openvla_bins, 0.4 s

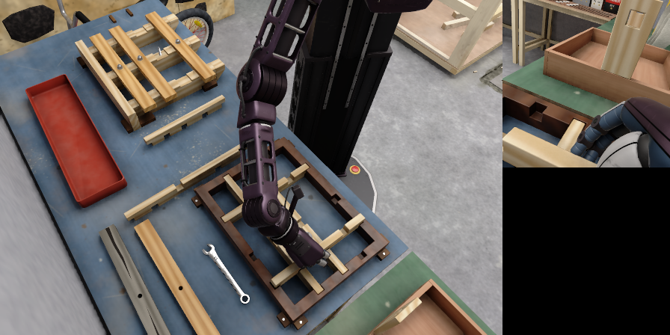R 153 190 852, 37 28 89, 59 66 -46, 13, tips 13 25 105, 20 51 105, 6 51 105, -8 36 47, -18 35 43. Base. Camera 875, 1 -55 -84

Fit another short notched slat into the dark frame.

128 129 130 129 128 128 0 128 128 128 128 128 128 128 128 128 128 128 128 128 128 128 128 128 128
